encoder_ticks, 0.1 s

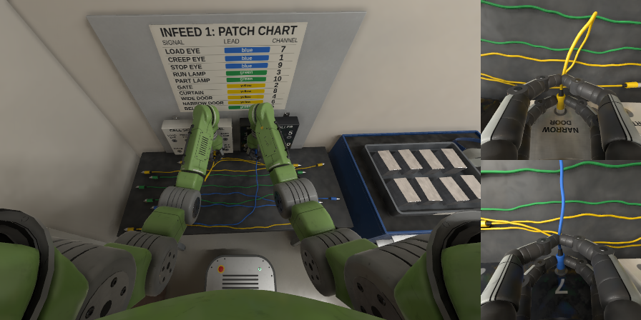R joints -14 17 37 46 135 126 58, 581 -74 86, 0 0 -100, -3 100 0, 0, tips 19 -7 143, 18 4 143, -18 11 145, -18 -12 145. L joints -9 16 30 60 131 133 52, 572 120 86, 0 0 -100, -4 100 0, 0, tips 19 6 143, 18 -4 143, -18 -11 145, -18 12 145. Torso joints 818. Base. Head 0 57. Camera 102 0 791, 54 0 -84, 0 -100 0
1890,2245,2472,2575,3590,3480,2706,0,19,-7,143,18,4,143,-18,11,145,-18,-12,145,1945,2232,2387,2726,3535,3564,2644,0,19,6,143,18,-4,143,-18,-11,145,-18,12,145,818,0,0,2048,2048,2700

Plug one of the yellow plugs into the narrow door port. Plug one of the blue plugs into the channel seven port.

1890,2248,2469,2573,3591,3478,2706,19,19,-19,147,18,19,147,-18,18,147,-18,-18,147,1945,2234,2385,2724,3537,3561,2645,18,19,18,146,18,-18,147,-18,-18,146,-18,18,146,818,0,0,2048,2048,2700
